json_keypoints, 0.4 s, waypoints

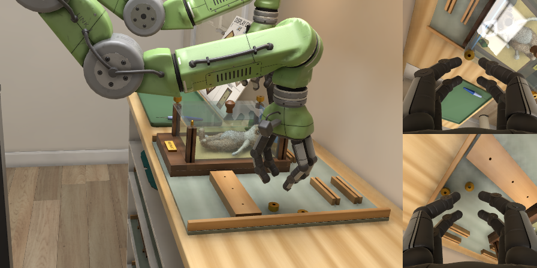R 482 -244 74, 4 4 -100, -64 77 0, 28, tips 18 -23 147, 18 22 147, -18 22 146, -18 -22 146. L 547 107 171, -2 5 -100, -85 -53 -1, 26, tips 19 21 147, 18 -21 146, -18 -21 147, -18 21 147. Base. Camera 108 -1015 455, 25 91 -34, 97 -24 7
{"right": {"points": [476.8, -247.8, 194.1, 497.1, -262.1, 74.2, 466.3, -225.1, 74.2], "thumb": [18.4, -22.5, 146.9], "index": [18.4, 21.7, 146.6], "middle": [-18.4, 21.6, 146.3], "ring": [-18.4, -21.7, 146.5]}, "left": {"points": [549.6, 100.8, 291.3, 527.6, 94.4, 171.3, 566.7, 118.7, 171.6], "thumb": [18.7, 21.0, 147.0], "index": [18.4, -21.0, 146.4], "middle": [-18.4, -20.8, 146.7], "ring": [-18.4, 20.7, 146.6]}, "base": [0.0, 0.0, 0.000]}

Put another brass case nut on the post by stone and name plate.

{"right": {"points": [479.3, -247.1, 146.8, 500.0, -261.5, 27.0, 468.7, -224.4, 26.9], "thumb": [18.4, -22.3, 146.1], "index": [18.4, 22.4, 146.3], "middle": [-18.4, 21.8, 146.3], "ring": [-18.4, -21.6, 146.7]}, "left": {"points": [552.5, 102.0, 259.8, 529.2, 95.1, 140.1, 568.4, 119.4, 139.9], "index": [18.4, -21.6, 146.6], "middle": [-18.4, -21.8, 146.7], "ring": [-18.4, 21.7, 146.6]}, "base": [0.1, 0.0, 0.000]}
